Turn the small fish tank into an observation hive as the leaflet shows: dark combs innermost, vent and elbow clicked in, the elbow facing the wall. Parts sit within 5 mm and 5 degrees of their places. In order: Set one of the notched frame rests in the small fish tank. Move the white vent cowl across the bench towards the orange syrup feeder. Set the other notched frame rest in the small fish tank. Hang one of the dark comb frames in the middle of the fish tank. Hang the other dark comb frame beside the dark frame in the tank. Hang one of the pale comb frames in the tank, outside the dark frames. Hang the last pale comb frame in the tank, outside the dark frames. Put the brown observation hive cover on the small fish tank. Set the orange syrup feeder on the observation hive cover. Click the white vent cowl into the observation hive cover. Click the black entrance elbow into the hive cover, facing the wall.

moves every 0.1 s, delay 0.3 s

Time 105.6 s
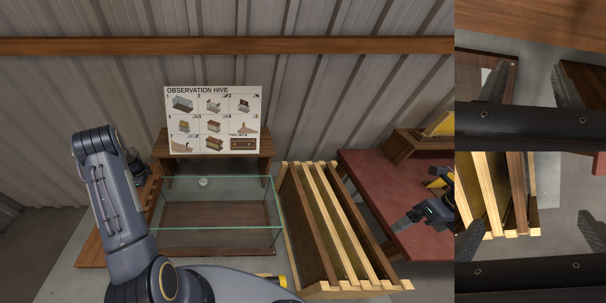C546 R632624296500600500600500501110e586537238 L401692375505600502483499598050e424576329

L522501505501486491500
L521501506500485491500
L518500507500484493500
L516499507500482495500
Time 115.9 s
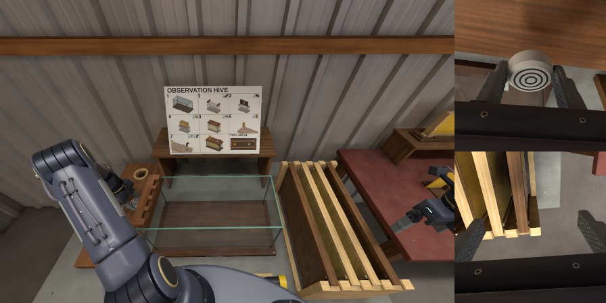C546 R632624296500600500600500501110e587537239 L388693348528596497501503600051e402573312

L494503445500512499500e488493476
L494505443500511499500
L494508445500510499500
L494510446500510500500
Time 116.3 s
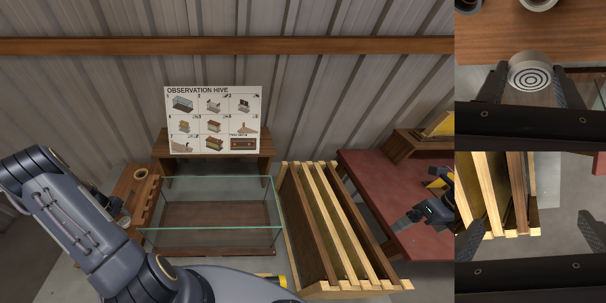C546 R632624296500600500600500501110e587537239 L386693325529595493520501598051e397569301

L494513447500509500500
L493516447500508499500
L493520448500508499500
L493523453500508500500
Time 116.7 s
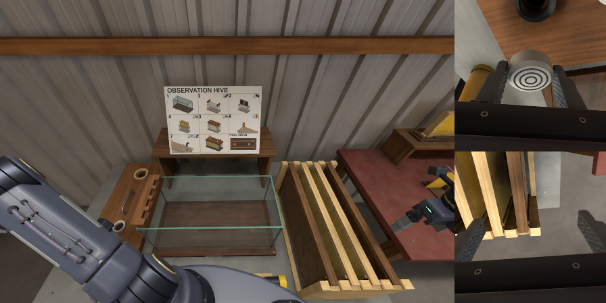C546 R632624296500600500600500501110e587537239 L383697301529595489535500594051e392569293

L493525459500507500500
L494525468500505501500
L497524481500503501500
L499521494
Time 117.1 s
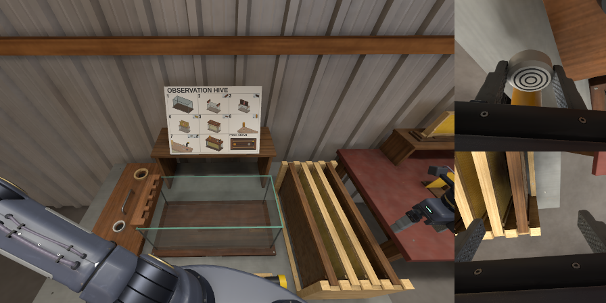C545 R632624296500600500600500501110e587537239 L380706280529595486546499589051e384576286

L500517499
L501514500500500500500
L500507500
L500503500
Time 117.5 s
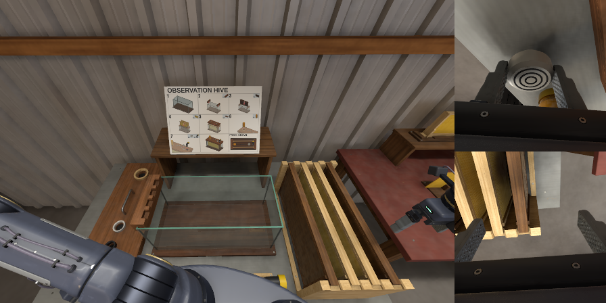C545 R632624296500600500600500501110e587537239 L378716274527595485549500587051e380585284

hold
hold
L500503500500500500523
hold
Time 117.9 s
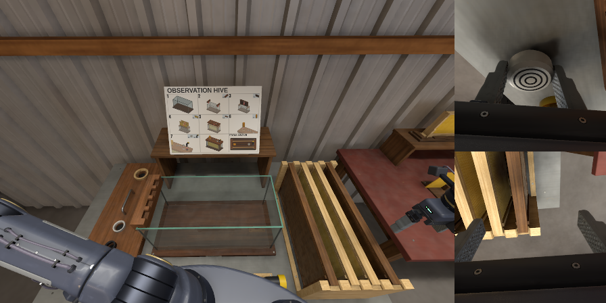C545 R632624296500600500600500501110e586537239 L378718274528595485549499587051e379586284

hold
hold
hold
hold
hold
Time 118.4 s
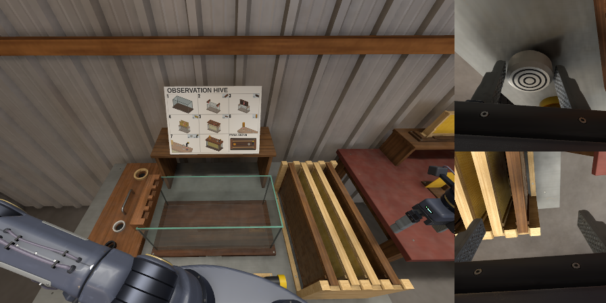C545 R632624296500600500600500501110e587537239 L379719274528595485549499587071e379587284

hold
hold
hold
L501499500
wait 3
L501488499
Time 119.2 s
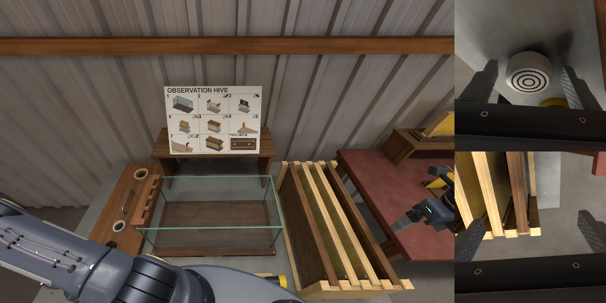C545 R632624296500600500600500501110e587537239 L379719274528595485549499587074e379587284

L501476499
L500468499
L500465499
L500462499
L500457499
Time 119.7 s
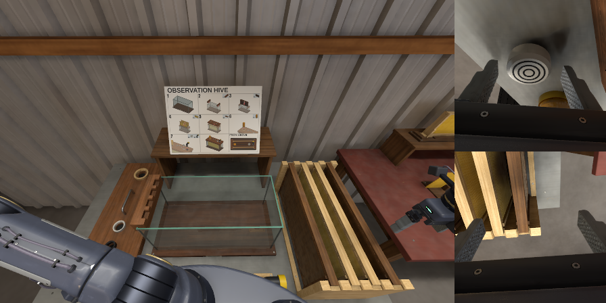C545 R632624296500600500600500501110e587537239 L379712274528595485549499587074e382579284

L501454499
L501451499
L500450499
L500450499
